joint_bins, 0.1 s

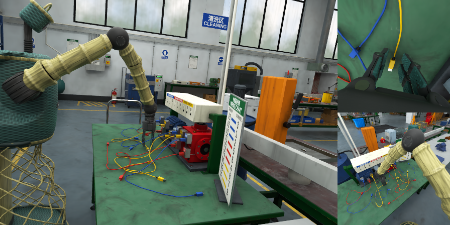R joints 127 1 20 99 -36 -38 137, 744 -78 38, -2 -10 -99, 100 -8 -1, 36. Torso joints 579. Base. Camera 390 -1522 533, 31 93 -18, 95 -29 10

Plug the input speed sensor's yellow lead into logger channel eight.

127 127 127 128 128 129 128 82 128 128 128 128
